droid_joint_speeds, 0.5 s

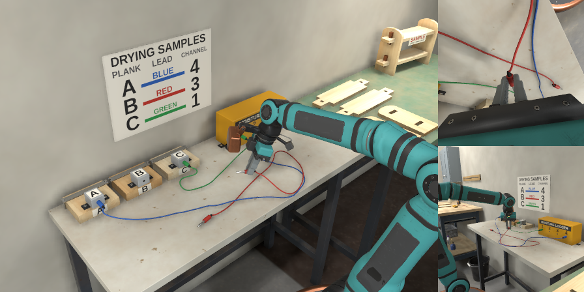R joints -9 -19 122 18 68 -66, 472 128 74, 11 31 -94, -93 36 1, 12. Camera -491 761 919, 74 -39 -55, -47 -88 1

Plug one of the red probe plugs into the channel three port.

[0.40, 0.14, -0.12, -0.07, -0.10, 0.30, 1.00]
